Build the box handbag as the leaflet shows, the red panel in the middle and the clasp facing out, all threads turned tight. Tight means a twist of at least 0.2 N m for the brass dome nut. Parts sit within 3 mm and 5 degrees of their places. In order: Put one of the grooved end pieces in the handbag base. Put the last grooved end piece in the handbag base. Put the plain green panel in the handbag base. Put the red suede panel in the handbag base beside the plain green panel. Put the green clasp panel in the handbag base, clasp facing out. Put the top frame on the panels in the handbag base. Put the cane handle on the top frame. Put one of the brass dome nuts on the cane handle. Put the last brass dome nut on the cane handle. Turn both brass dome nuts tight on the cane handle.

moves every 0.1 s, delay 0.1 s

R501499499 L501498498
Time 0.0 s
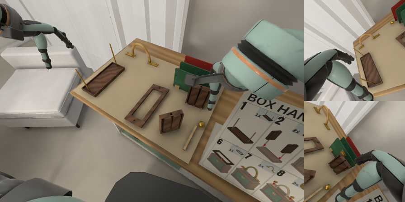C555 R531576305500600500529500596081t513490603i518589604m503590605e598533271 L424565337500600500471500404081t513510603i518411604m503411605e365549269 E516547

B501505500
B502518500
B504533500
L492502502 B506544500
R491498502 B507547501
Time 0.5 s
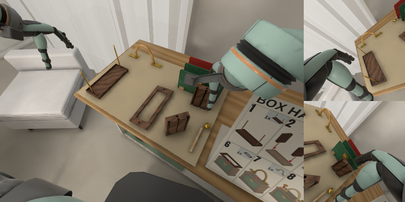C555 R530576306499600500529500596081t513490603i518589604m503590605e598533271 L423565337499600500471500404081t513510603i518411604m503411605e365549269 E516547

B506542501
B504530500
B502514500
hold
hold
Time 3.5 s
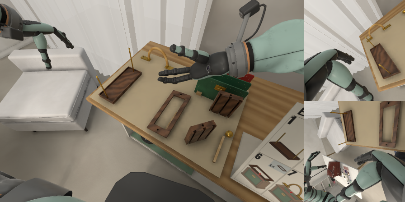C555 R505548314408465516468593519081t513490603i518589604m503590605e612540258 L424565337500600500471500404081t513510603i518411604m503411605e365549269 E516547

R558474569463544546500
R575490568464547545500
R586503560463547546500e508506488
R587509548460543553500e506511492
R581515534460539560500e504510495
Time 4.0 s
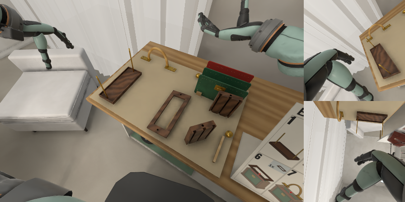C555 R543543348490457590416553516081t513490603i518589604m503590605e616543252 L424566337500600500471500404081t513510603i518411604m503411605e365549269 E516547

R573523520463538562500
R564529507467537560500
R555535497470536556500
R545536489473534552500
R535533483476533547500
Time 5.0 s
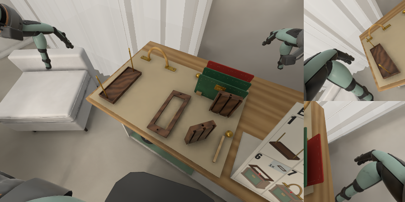C555 R592578341523595519495481598081t513490603i518589604m503590605e620551246 L424565337500600500471500404081t513510603i518411604m503411605e365549269 E516547

R504509484489515516500e500503500
R502505488492511512500e500502500
R501503491494508508500e499502501
R500501494496505504500
hold
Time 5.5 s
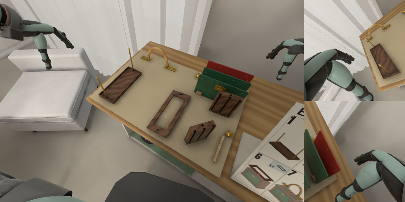C555 R592583334500600500521500598081t513490603i518589604m503590605e620553245 L424566337500600500471500404081t513510603i518411604m503411605e365549269 E516547

R500499499
hold
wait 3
R500497498
hold
R500498498
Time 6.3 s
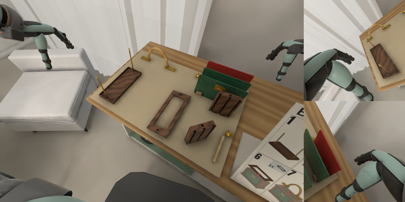C555 R592583334500600500521500598081t513490603i518589604m503590605e620553245 L424566337500600500471500404081t513510603i518411604m503411605e365549269 E516547

hold
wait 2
Re501491499
R500498499e501481498
Re500478498
Re499476498
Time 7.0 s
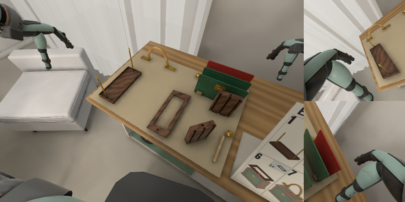C555 R592583334500600500521500598081t513490603i518589604m503590605e620546244 L424565337500600500471500404081t513510603i518411604m503411605e365549269 E516547

hold
Re499495501
hold
hold
hold
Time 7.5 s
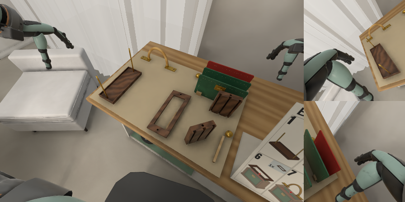C555 R592583334500600500521500598081t513490603i518589604m503590605e620541244 L424566337500600500471500404081t513510603i518411604m503411605e365549269 E516547

R500501498m500499500 L502499498500501500500
R500510499t500506501i500494501m500494500 L510501495500506500500t500494501i500506501m500506500
R500519499t500511501i500489501m500488500 L519504491500513500500t500489501i500511501m500512500
R501521499t500512501i500488501m500488500 L529508487500520500500t500489501i500513501m500512500
R501517499501500501500t500512500i500489500m500488500 L537511484500525500500t500488500i500511500m500512500
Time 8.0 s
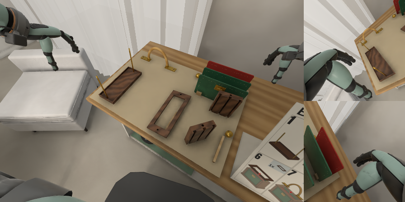C555 R592590334500600500521500598067t513499605i518579606m503579605e620545244 L432568333500600500453499412067t513501605i518422606m503421605e366549271 E516547

R501510499t500511500i500489500m500488500 L541511483500528499500t500489500i500511500m500512500
Rt500511500i500489500m500489500 L542511482500529499500t500488500i500510500m500512500e507487514
Rt500506500i500498500m500498500 L541511483500528499500t500494500i500503500m500502500e509481516
Rt500501500i500499500m500499500 L539512483500527499500t500500499i500501500m500501500e512483520
Rt500500499i500499500m500499500 L538511484500527499500t500498500i500502500m500502500e513510531
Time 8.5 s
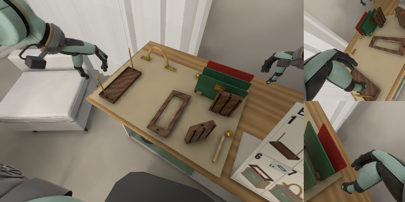C555 R592593334500600500521500598044t513511605i518568606m503568605e621546243 L454575324499600500415499447044t513489605i518433606m503432605e370540279 E516547

Rt501516498i500487498m500493499 L540511483500528498500t501486498i500511498m500507499
Rt500501500i500499500m500498500 L543512483500529499500t500499500i500502500m500502500
Rt500506500i500496500m500497500 L543512483500529499500t500501500i500499500
Rt499495501i500504501m500501501 L542511482500529499500
R500498498i500502500 L541511482500528500500
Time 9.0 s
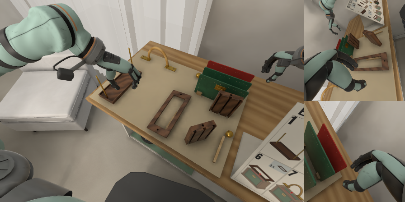C555 R592593333500600500521500598033t513517604i518562605m504564605e621546243 L475582316500600500400500494037t513485604i518436605m503435605e381556297 E516547

Rm500501500 L541512482500528500500
L541512483500528499500
L541511483500528499500e552523524
L541511483500528499500e555520519
L541512483500528499500e555516515
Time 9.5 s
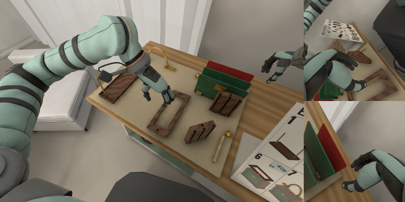C555 R592593333500600500521500598038t512514605i518565605m504565605e620546243 L500590306499600500415500552038t513486604i518435605m503435605e414571316 E516547

L540512482501528499500e556512511
L540512482501527499500e557509507
L540511483500527499500e557506502
L538511484500527500500e556504498
L536510485501525499500
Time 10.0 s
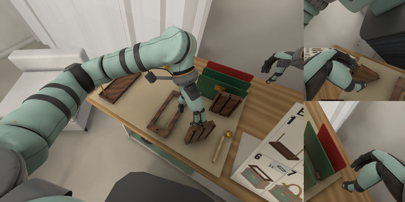C555 R592593333499600500521500598038t512514605i518565605m504565605e620546243 L520597297499600500449500586038t513486604i518435605m503435605e439575319 E516547

L528507488501519499500
L519504491500513499500
L509502495500507499500
hold
hold
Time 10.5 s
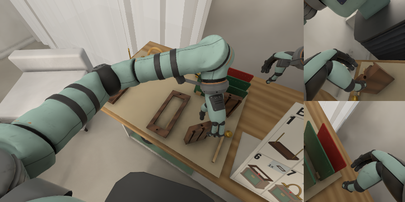C555 R592593333499600500521500598038t512514605i518565605m504565605e620546243 L532601292500600500475500597038t513486604i518435605m503435605e459574317 E516547

hold
hold
hold
L498498499
L497497499
hold
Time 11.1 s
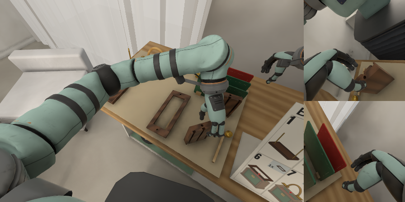C555 R592593333499600500521500598038t512514605i518565605m504565605e620546243 L532601292500600500475500597038t513486604i518435605m503435605e459575317 E516547

hold
hold
L497505501
L496512502
L497514501
L498514500
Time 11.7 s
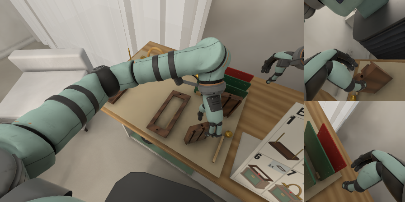C555 R592593333499600500521500598038t512514605i518565605m504565605e620546243 L531604293500600500474500597038t513486604i518435605m503435605e457577316 E516547

L498513499
L498511499
L499506499
hold
hold
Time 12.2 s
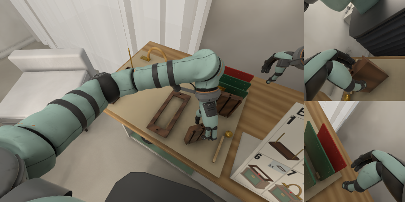C555 R592593333499600500521500598038t512514605i518565605m504565605e620546243 L531610293500600500474500597038t513486604i518435605m503435605e457581315 E516547

Lt500498500i500503500m500503500
Lt500495500i500505500m500505500
Li500505500m500505500
Lt500496500i500505500m500505500
Lt500496500i500505500m500505500
Li500505500m500505500
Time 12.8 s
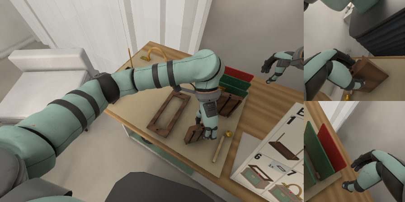C555 R592593333499600500521500598038t512514605i518565605m504565605e620546243 L531610293500600500475500597028t513482604i518441605m503440605e457581315 E516547

Lt500496500i500505500m500505500
Lt500496500i500505500m500505500
Lt500496500i500505500m500505500
Lt500499500i500502500m500501500
Lt500494499i500503499m500501499
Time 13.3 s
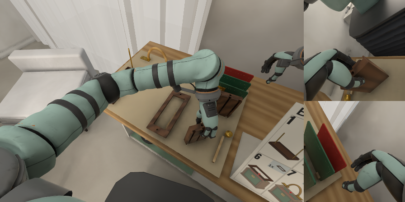C555 R592593333499600500521500598038t512514605i518565605m504565605e620546243 L531610293500600500475500597019t513479605i518447606m503447606e457581315 E516547

Lt500489497i500505497m500502498
Lt501488496i500507497m500503498
Lt501488497i499508498m500505499
Lm500505499
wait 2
L495487501500498500500
L490476504500496500500
L480471511500493500500
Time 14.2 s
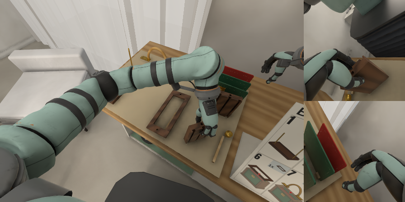C555 R592593333499600500521500598038t512514605i518565605m504565605e620546243 L529607294500600500472500596017t513478604i517448606m503447606e456579315 E516547

L469469516500490500500
L463467519500488500500e461484509
L461467520500487501500e460483507
L461467520500486501500
L461468521499485500500
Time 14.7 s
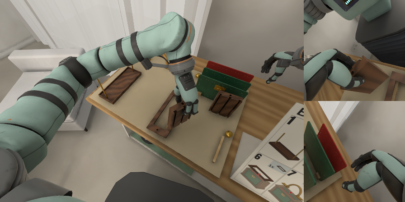C555 R592593333499600500521500598038t512514605i518565605m504565605e620546243 L510588305500600501450499587017t513478604i517448606m503447606e433568321 E516547

L460471521499482500500
L460476520500478501500
L463481519500477501500
L466485518500477500500
L469489516500477500500
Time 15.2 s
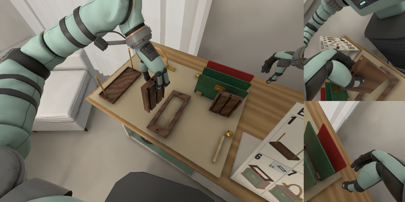C555 R592593333499600500521500598038t512514605i518565605m504565605e620546243 L490576316500600501420500560017t513478604i517448606m503447606e408559316 E516547

L471491515500477501500
L473492514499477501500
L473493514500476500500
L473494513500477500500
L473494513500477500500e477493480
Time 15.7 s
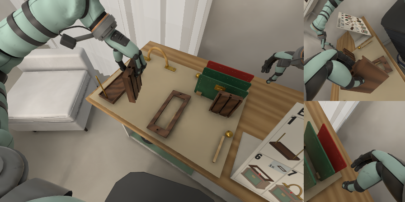C555 R592593333499600500521500598038t512514605i518565605m504565605e620546243 L476573324500600500403500523017t513478604i517448606m503447606e392554308 E516547

L474494514500477501500e479490480
L474494514500477501500e480487479
L474493513500477500500e482484478
L474493513501477500500
L474493513501477500500
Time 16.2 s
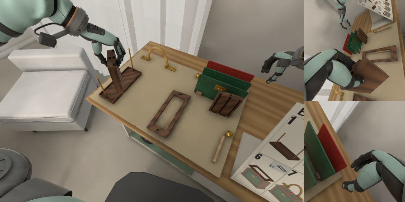C555 R592593333499600500521500598038t512514605i518565605m504565605e621546243 L462571333500600500402500478017t513478604i517448606m503447606e380547295 E516547

L474494513500477500500
L474494513500477501500
L473493513500476501500
L474493513501477500500
L475493512501478500500
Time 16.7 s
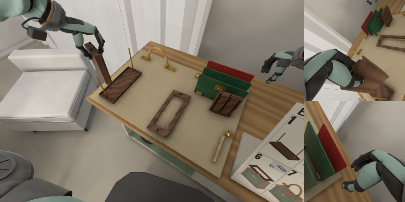C555 R592593333499600500521500598038t512514605i518565605m504565605e621546243 L446568342500600500424500434017t513478604i517448606m503447606e373533280 E516547

L478495510500481500500
L483497508500485501500
L488502505501489501500
L492506503501493500500
L495504501500497500500
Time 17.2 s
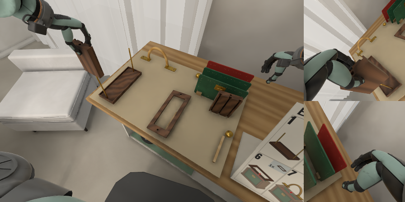C555 R592593334499600500521500598038t512514605i518565605m504565605e621546243 L438568347500600500443500418017t513478604i517448606m503447606e372528276 E516547

Lt500489497
hold
hold
hold
L500498498
L501498497
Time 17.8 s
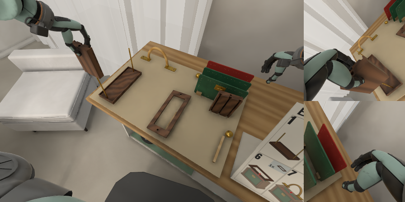C555 R592593334500600500521500598038t512514605i518565605m504565605e621546243 L437569347500600500445500417017t513478604i517448606m503447606e372527275 E516547

hold
hold
hold
L501499498
L502501499
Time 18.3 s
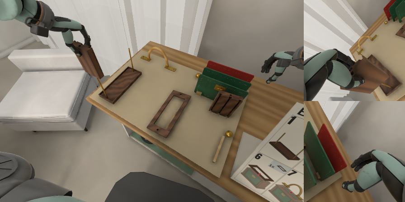C555 R592593334500600500521500598038t512514605i518565605m504565605e621546243 L438569347500600500445500417017t513478604i517448606m503447606e372527275 E516547

L503502499
L502503499
L501503499
L500504498
L500504498
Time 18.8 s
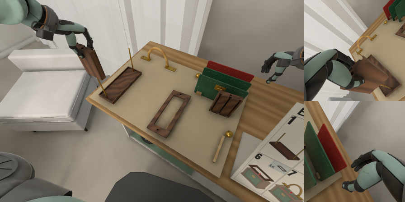C555 R592593333499600500521500598038t512514605i518565605m504565605e621546243 L439572347500600500445500417017t513478604i517448606m503447606e372529276 E516547

L500503498
L500503498
L500504499
L500504499
L499504498
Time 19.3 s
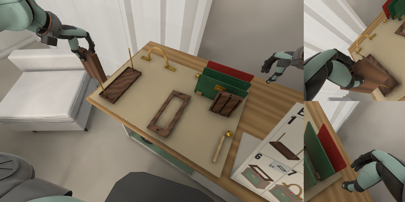C555 R592593334500600500521500598038t512514605i518565605m504565605e621546243 L439575347500600500445500417017t513478604i517448606m503447606e372530277 E516547

L499502498
hold
hold
L499509499
L499521499501500499500
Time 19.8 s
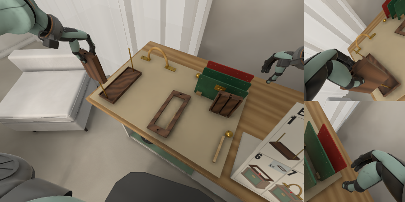C555 R592593334499600500521500598038t512514605i518565605m504565605e621546243 L438578347500600500445500417017t513478604i517448606m503447606e372530277 E516547

L499528498
L499533498
L499538499501500500500
L500539499
L500534498
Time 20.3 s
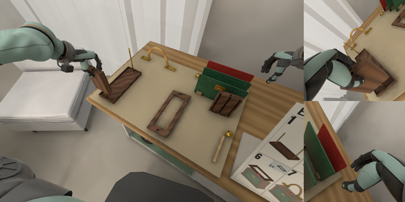C555 R592593334499600500521500598038t512514605i518565605m504565605e621546243 L438596347501600501445501417017t513478604i517448606m503447606e371535278 E516547

L500527498
L500518498
L500511498
L500505499
hold
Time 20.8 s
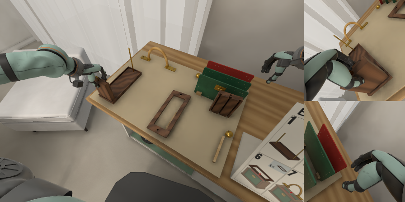C555 R592593334500600500521500598038t512514605i518565605m504565605e621546243 L438608347501600501444501417017t512478604i517448606m503447606e371544281 E516547

hold
R500499499 L500499499
Lt500492498i500506498m500503498
Lt500497500i500502500m500501500
Lt500501500i500499500m500499500
Lt500501500i500498500m500498500
Lt500501500i500498500m500498500
Lt500502500i500497500m500497500
Lt500505500i500493500m500493500
Lt500506500i500492500m500492500
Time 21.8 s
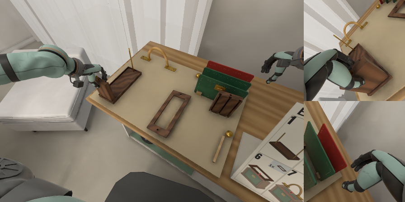C555 R592593333499600500521500598038t512514605i518565605m504565605e621546243 L438608347501600501445501417023t512480605i517445606m503445606e371544281 E516547

Lt500504500
Lt501501500
hold
hold
L500497499
L500488499
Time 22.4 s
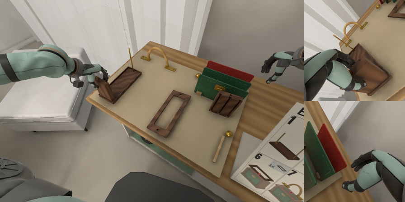C555 R592593333500600500521500598038t512514605i518565605m504565605e621546243 L438608347501600501445501417035t513485605i517437606m503437606e371544281 E516547

L500478499
L500470498
L500465498
L500470499m500501500
L500479499
